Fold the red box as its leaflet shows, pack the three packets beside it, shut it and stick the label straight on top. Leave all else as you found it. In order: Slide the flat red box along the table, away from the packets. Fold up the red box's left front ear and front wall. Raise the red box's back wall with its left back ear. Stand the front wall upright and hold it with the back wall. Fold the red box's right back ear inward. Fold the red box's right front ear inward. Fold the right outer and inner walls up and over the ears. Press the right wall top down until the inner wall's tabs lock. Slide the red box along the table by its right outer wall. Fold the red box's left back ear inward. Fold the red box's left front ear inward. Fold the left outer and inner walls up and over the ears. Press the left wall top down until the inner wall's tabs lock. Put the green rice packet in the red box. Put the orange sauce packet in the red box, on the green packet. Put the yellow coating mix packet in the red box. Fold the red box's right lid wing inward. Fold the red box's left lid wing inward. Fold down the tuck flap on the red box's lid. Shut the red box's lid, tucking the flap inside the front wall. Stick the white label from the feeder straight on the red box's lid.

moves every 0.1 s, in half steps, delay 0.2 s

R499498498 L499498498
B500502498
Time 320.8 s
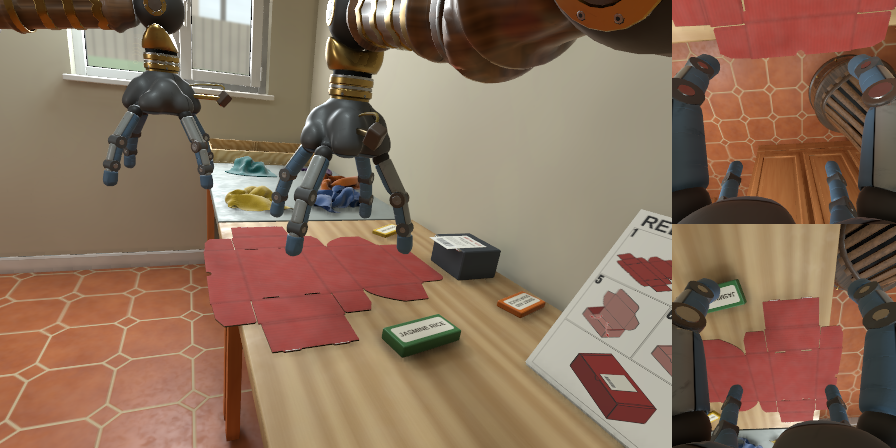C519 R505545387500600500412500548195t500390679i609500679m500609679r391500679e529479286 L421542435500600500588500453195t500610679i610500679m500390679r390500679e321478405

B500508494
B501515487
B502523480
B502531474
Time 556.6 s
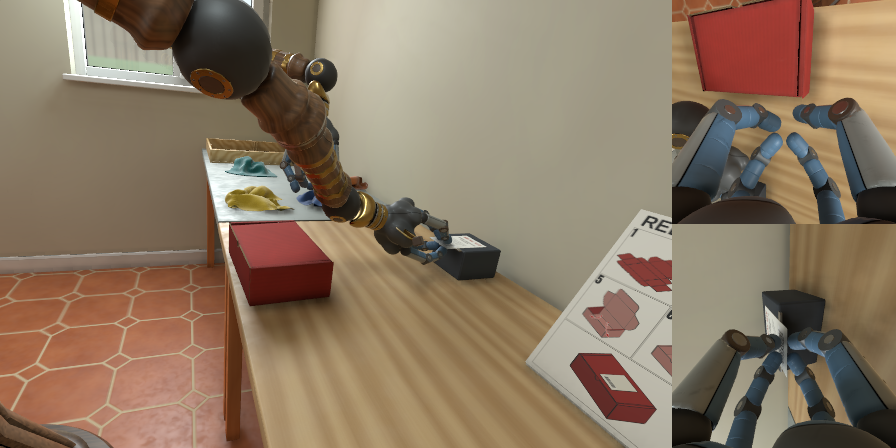C519 R570575464588534532453566558015t500483679i519500679m500518680r485500679e466490368 L488553480498593462408513537027t500529679i519500669m500483665r482500667e390468534

Rt500505500i494500499m500493499r506500499 Lr499500502
Rt500506500i494500500m500492499r501501499 Li502500502m500499502r498500502
Rt500503498i496500498m500495497r506501497
Rt500507495i490500494m500489493r513501493 Li502500502m500499502r498500502
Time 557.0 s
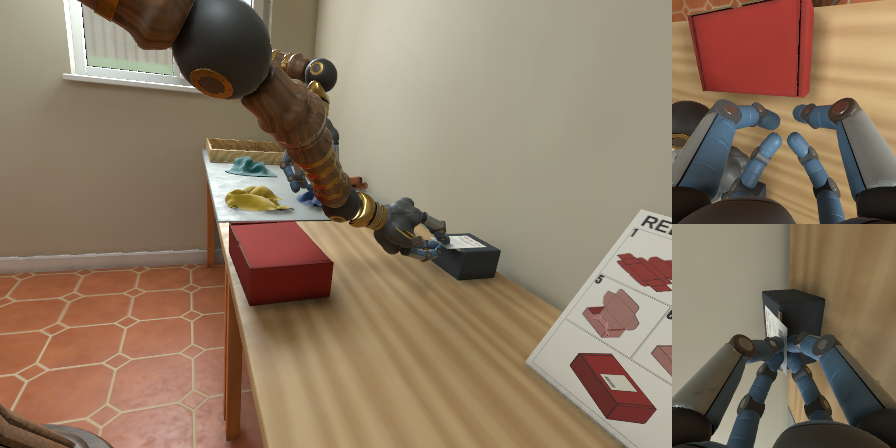C519 R570575465588534532453566558006t500487680i514500680m500513681r488499681e466490368 L488553480498593462408513537028t500529679i521500671m500482667r480500670e390468534

Rt500511492i484499489m500483488r520500488 Lm500498502
Rt500512492i482499488m499480487r522500486 Li502500502
Ri483499489m499481488r521500487 Lm500498502r498500502
R495498495i484500490m499482489 Li502500502
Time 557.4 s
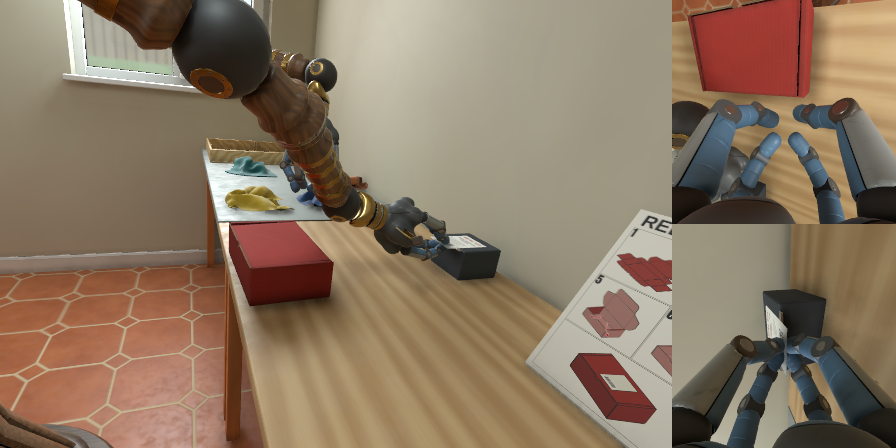C519 R570575465588534532453566558003t500489679i512500678m500511679r489500680e466489368 L488553480498593462408513537030t500530679i523500673m500480670r479500671e390468534

R493486494498500501500 Lm500498502
R492468492 Li502500502r498500502
R486448490e528458481 Lm500498502
R484432491t500510494i487500492m499485491r518500489e531448477 Li502500502
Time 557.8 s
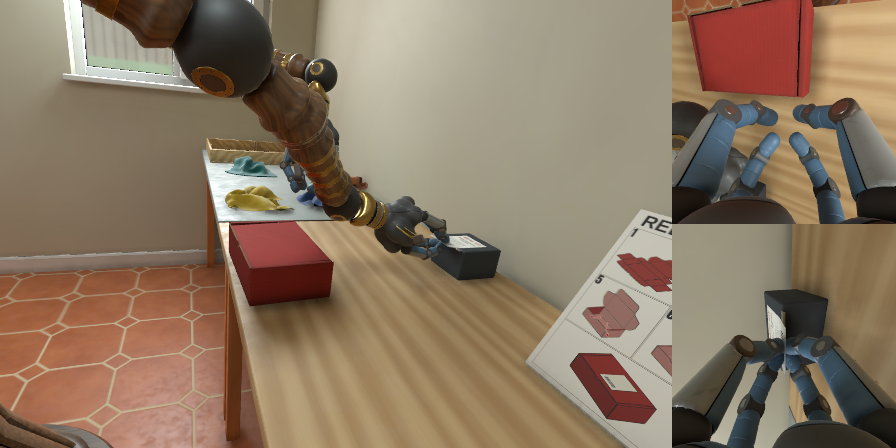C519 R570573464588534532453567558002t500489678i511500678m500511678r490500679e469486365 L488554480498593462408513537032t500530679i525500675m500478672r477500673e390468534

R483422493t500511494i485500491m499484490r520500488e531446475 Li502500502r498500502
R483430493m499483490e526454480 Lm500498502
R491460495 Li502500501
R496486499r520499488 Li502500501r498500501
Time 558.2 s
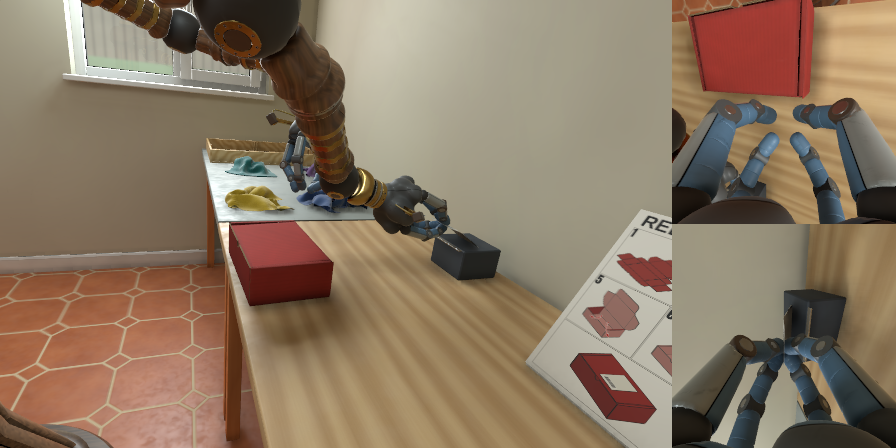C519 R567559463588534532453567558002t500489678i511500678m500511679r490500679e477474358 L488553480498593462408513537033t500530679i527500677m500477673r475500675e390468534

Ri486500492m499484491 Li502500501m500498502r498500501
Rt500507496i490500495m499489494r515499492
R484496491t500508495r515499491 L499498496r499500501
R440494478i490500494m499489493 L499500489m500498501
